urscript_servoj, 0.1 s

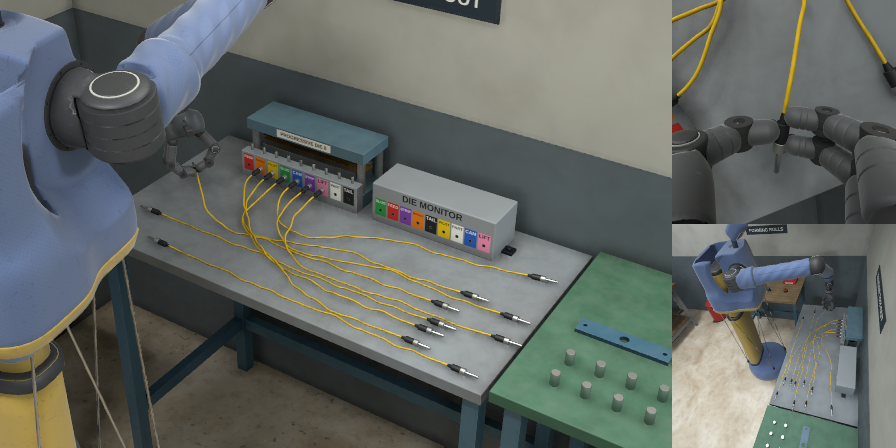R joints 97 -1 -127 84 -66 10 41, 754 69 67, 0 -20 -98, -70 70 -15, 4, tips 0 -16 158, 15 10 160, -15 12 160. Torso joints 844. Base. Camera -1208 -1220 1414, 76 35 -55, 41 -91 0
servoj([1.7015, -0.0221, -2.2158, 1.4746, -1.1452, 0.1692, 0.7099])
rq_move(248)
set_thumb([0.000, -0.016, 0.158])
set_index([0.015, 0.010, 0.160])
set_middle([-0.015, 0.012, 0.160])
set_torso([0.844])
set_base([0.000, 0.000, 0.0000])

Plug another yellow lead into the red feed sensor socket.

servoj([1.6626, -0.0544, -2.2158, 1.3278, -1.2744, 0.2143, 0.9263])
rq_move(255)
set_thumb([0.000, 0.002, 0.147])
set_index([0.015, -0.006, 0.151])
set_middle([-0.015, -0.005, 0.151])
set_base([0.000, 0.000, 0.0001])
